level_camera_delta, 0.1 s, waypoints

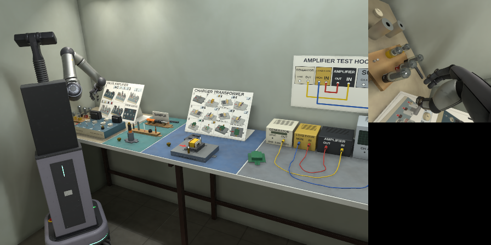R -719 599 2246, -1 95 32, -86 -17 48, 28, tips 13 19 104, 20 59 105, 5 60 105, -8 33 56. Base. Camera 766, -2 35 94, 100 6 0

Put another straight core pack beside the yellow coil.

R501500500500500500501t500500500i500501500m500500501r500501500 B525529534
